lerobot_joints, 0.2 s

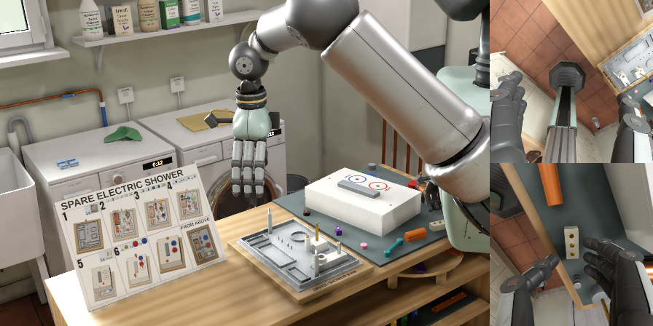R joints 88 137 -121 111 -57 -11 120, 52 -614 76, 1 -3 -100, 50 -86 3, 33, tips 0 -27 144, 23 25 146, 0 25 146, -23 25 147. L joints 137 3 -117 94 -63 46 -90, 484 -28 438, 0 0 -100, 0 -100 0, 126, tips 0 76 145, 23 -74 147, 0 -74 147, -23 -74 147. Torso joints 910. Base. Camera 232 1002 903, 24 -89 -38, -97 -23 -6
{"right_j1.pos": 87.7, "right_j2.pos": 136.8, "right_j3.pos": -121.3, "right_j4.pos": 110.8, "right_j5.pos": -56.8, "right_j6.pos": -10.7, "right_j7.pos": 120.4, "right_grip.pos": 27, "right_thumb_x.pos": 0.0, "right_thumb_y.pos": -26.6, "right_thumb_z.pos": 144.4, "right_index_x.pos": 23.0, "right_index_y.pos": 24.5, "right_index_z.pos": 146.3, "right_middle_x.pos": 0.0, "right_middle_y.pos": 24.6, "right_middle_z.pos": 146.2, "right_ring_x.pos": -23.0, "right_ring_y.pos": 24.7, "right_ring_z.pos": 146.6, "left_j1.pos": 137.5, "left_j2.pos": 3.1, "left_j3.pos": -116.5, "left_j4.pos": 93.8, "left_j5.pos": -63.2, "left_j6.pos": 45.8, "left_j7.pos": -89.5, "left_grip.pos": 100, "left_thumb_x.pos": 0.0, "left_thumb_y.pos": 75.8, "left_thumb_z.pos": 144.9, "left_index_x.pos": 23.0, "left_index_y.pos": -74.1, "left_index_z.pos": 146.5, "left_middle_x.pos": 0.0, "left_middle_y.pos": -74.1, "left_middle_z.pos": 146.5, "left_ring_x.pos": -23.0, "left_ring_y.pos": -74.1, "left_ring_z.pos": 146.5, "t1.pos": 909.5, "forward.pos": 0.0, "left.pos": 0.0, "turn_left.pos": 0.0}

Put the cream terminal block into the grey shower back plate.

{"right_j1.pos": 89.5, "right_j2.pos": 136.2, "right_j3.pos": -124.8, "right_j4.pos": 109.0, "right_j5.pos": -54.4, "right_j6.pos": -11.5, "right_j7.pos": 120.6, "right_grip.pos": 27, "right_thumb_x.pos": 0.0, "right_thumb_y.pos": -26.7, "right_thumb_z.pos": 144.4, "right_index_x.pos": 23.0, "right_index_y.pos": 24.8, "right_index_z.pos": 146.4, "right_middle_x.pos": 0.0, "right_middle_y.pos": 24.9, "right_middle_z.pos": 146.3, "right_ring_x.pos": -23.0, "right_ring_y.pos": 25.1, "right_ring_z.pos": 146.7, "left_j1.pos": 137.5, "left_j2.pos": 3.2, "left_j3.pos": -116.5, "left_j4.pos": 93.9, "left_j5.pos": -63.2, "left_j6.pos": 45.8, "left_j7.pos": -89.5, "left_grip.pos": 100, "left_thumb_x.pos": 0.0, "left_thumb_y.pos": 75.8, "left_thumb_z.pos": 144.9, "left_index_x.pos": 23.0, "left_index_y.pos": -74.1, "left_index_z.pos": 146.5, "left_middle_x.pos": 0.0, "left_middle_y.pos": -74.1, "left_middle_z.pos": 146.5, "left_ring_x.pos": -23.0, "left_ring_y.pos": -74.1, "left_ring_z.pos": 146.5, "t1.pos": 909.7, "forward.pos": 0.1, "left.pos": 0.1, "turn_left.pos": 0.0}
